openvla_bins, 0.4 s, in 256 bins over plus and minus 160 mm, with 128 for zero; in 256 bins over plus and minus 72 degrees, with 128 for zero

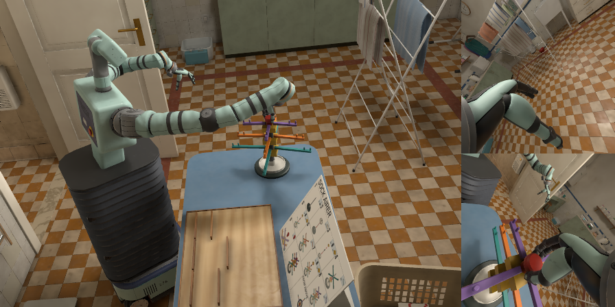R 157 -143 1781, 10 78 61, -38 -54 75, 28, tips 11 18 104, 21 59 106, 6 59 105. L -237 -357 2305, 10 79 61, -85 39 -36, 81, tips 13 10 103, 18 -89 104, 3 -90 105. Base. Camera 1256, -10 -78 -61

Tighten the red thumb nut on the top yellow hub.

127 128 127 133 173 163 40 130 135 125 128 126 127 128 124 127 128 128 128 128 128 128 255 128 128 128 128 128 128 128 128 128 128 128 128
